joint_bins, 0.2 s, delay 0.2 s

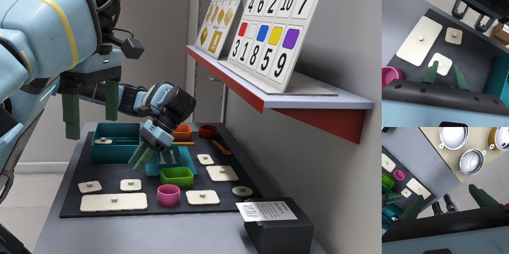R joints 157 73 -86 126 127 -115 89, 311 -333 1139, -1 0 -100, -45 -90 1, 110. L joints 98 13 -70 90 107 -103 -83, 387 -15 921, -57 -18 -80, -29 96 -1, 34. Torso joints 392. Base. Camera 375 -954 1330, 16 94 -30, 99 -15 5

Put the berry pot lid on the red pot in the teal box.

128 128 128 128 128 128 128 255 128 128 128 127 128 128 128 79 128 128 128 128
